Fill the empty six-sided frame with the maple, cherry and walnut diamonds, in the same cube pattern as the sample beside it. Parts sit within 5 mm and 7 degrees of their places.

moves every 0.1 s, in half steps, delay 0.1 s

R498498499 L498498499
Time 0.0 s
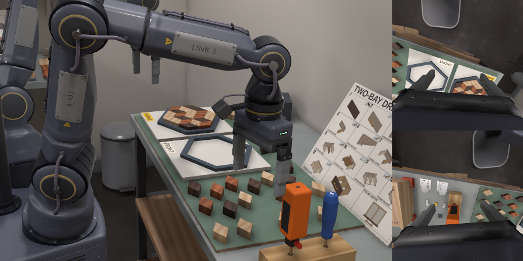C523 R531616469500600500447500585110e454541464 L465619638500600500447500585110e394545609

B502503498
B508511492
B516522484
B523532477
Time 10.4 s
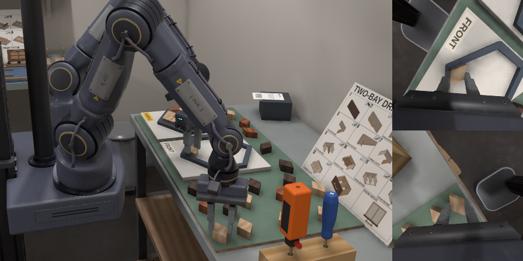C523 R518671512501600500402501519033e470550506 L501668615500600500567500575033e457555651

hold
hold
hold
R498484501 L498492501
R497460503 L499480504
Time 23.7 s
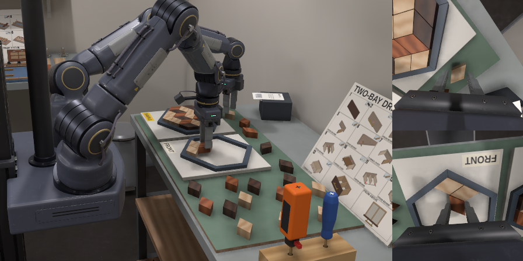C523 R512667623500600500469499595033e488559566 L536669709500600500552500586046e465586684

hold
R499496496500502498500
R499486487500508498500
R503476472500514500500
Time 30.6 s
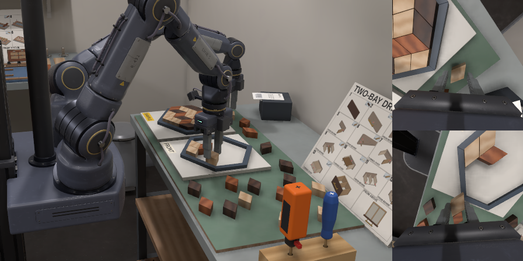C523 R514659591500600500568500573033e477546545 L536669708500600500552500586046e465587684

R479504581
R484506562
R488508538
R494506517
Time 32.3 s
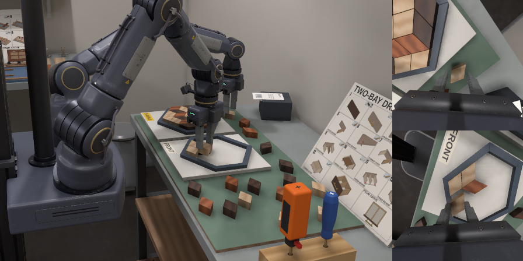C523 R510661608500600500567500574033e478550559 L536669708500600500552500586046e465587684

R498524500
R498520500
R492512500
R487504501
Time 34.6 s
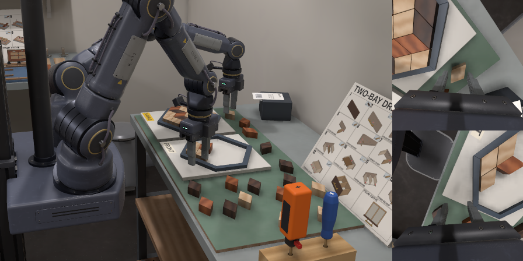C523 R505663583500600501566499575046e473544543 L536669708500600500552500586046e465587684

R488514425498498500500
R490526444
R493534463
R496524483
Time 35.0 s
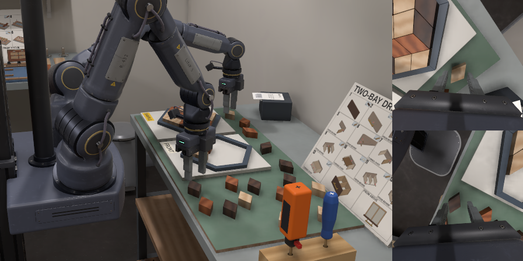C523 R503666567500600501565499576046e471543535 L536669708500600500552500586046e465587684

hold
hold
hold
hold
hold
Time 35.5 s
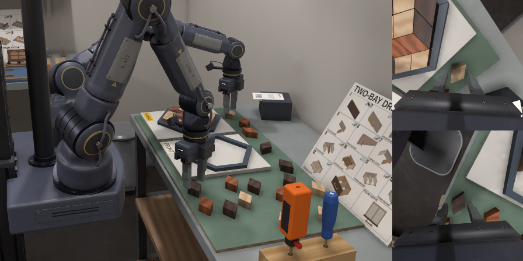C523 R503669565500600500565500576046e473544536 L536669708500600500552500586046e465587684

R500500500
hold
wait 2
R500508500500500500494
R500514500
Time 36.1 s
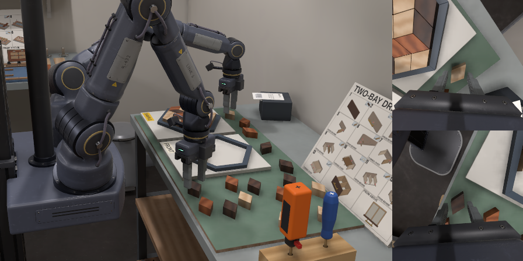C523 R503669565500600500565500576046e473544536 L536669708500600500552500586046e465587684

R498510500500500500494
R497502497500500500494
hold
R498498500500500500494
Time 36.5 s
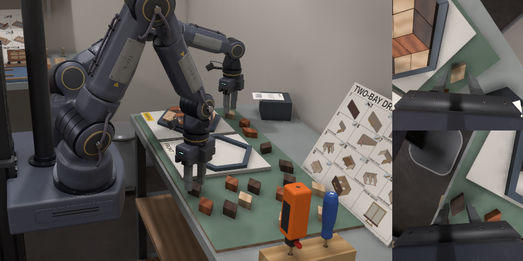C523 R503672565500600500565500576040e475545537 L536669708500600500552500586046e465587684

R498500500500500500494
R500500500500500500494
hold
R498500500500500500494
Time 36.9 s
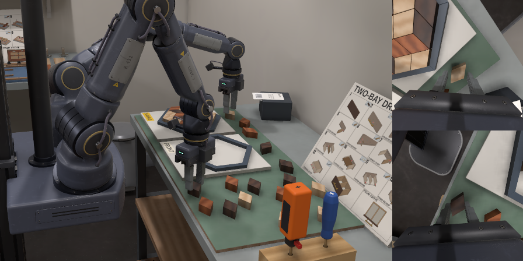C523 R503671565500600500565500576033e475545537 L536669708500600500552500586046e465587684

hold
hold
R498474500500498500500
R499448506500494500500
R501440529500482500500
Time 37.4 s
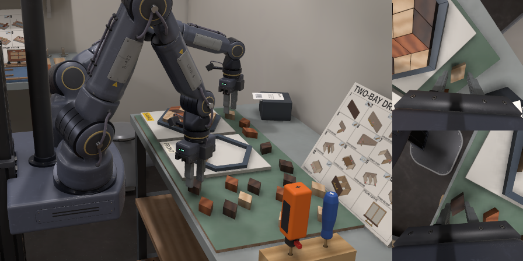C523 R503668565500600500564500577033e473544536 L536669708500600500552500586046e465587684

R505448553500472500500
R508468572500466500500
R508490583500466500500e530512537
R507500586500466500500
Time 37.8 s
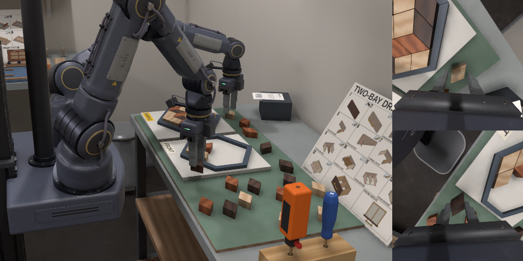C523 R504659578500600500546500589033e469543535 L536669708500600500552500586046e465587684

R506500588502466500500
R506498590502466499500
R508498589502466499500
R507500586500466500500
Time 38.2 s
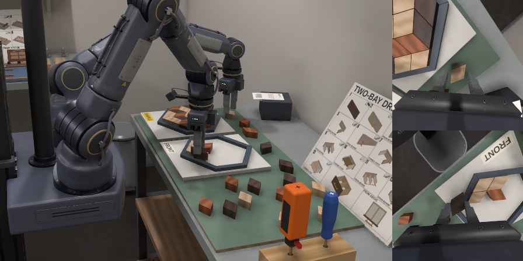C523 R506659598500600500522500598033e476546546 L536669708500600500552500586046e465587684

R507500586500466500500
R509498587502466500500
R507498584502468499500
R506502580502466499500
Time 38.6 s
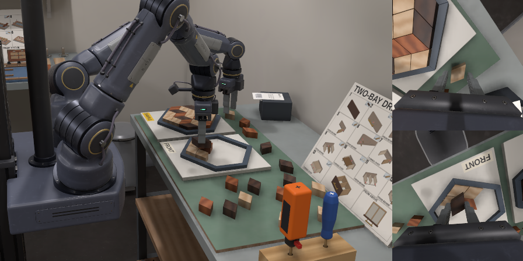C523 R508659617500600500496500600033e482552559 L536669709500600500552500586046e465587684

R505504569500466500500
R505508551500470500500
R503510530502478499500
R500506515502486499500
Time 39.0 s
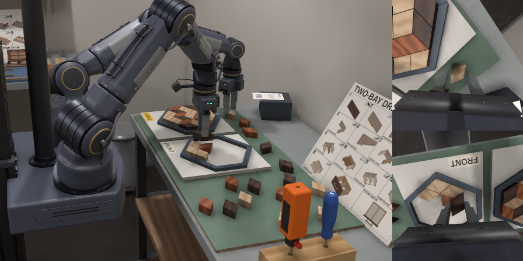C523 R510660631500600500473500596033e486559569 L536669709500600500552500586046e465587684

hold
R499498498500500500500
hold
hold
R500510498
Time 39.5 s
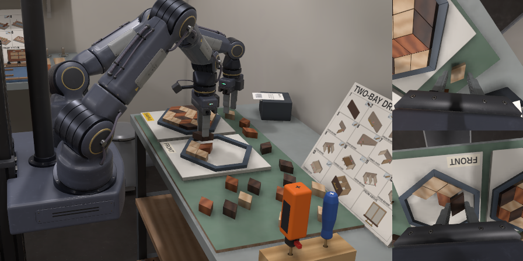C523 R510661632500600500469500595033e487560570 L536669709500600500552500586046e465587684

R499520498
R499524498
R499520498
R495512495
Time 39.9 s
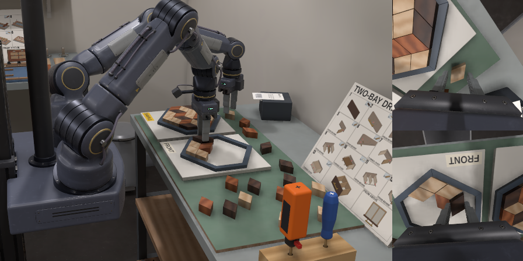C523 R510665632500600500469500595033e487561571 L536669709500600500552500586046e465587684

R492504490
hold
hold
hold
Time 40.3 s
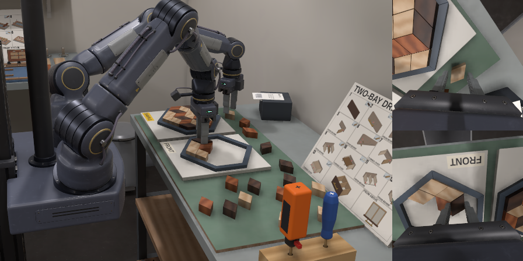C523 R509667631500600500469500595033e487561571 L536669709500600500552500586046e465587684

R499498498500500500513
hold
hold
hold
R499498498500502500500
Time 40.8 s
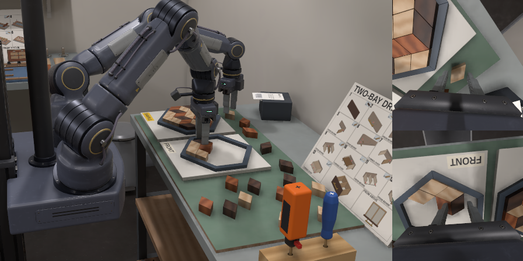C523 R509666631500600500469500595046e487561571 L536669709500600500552500586046e465587684

R502486490500510500500
R510474478500518500500
R522478454500526500500
R533490434500532500500
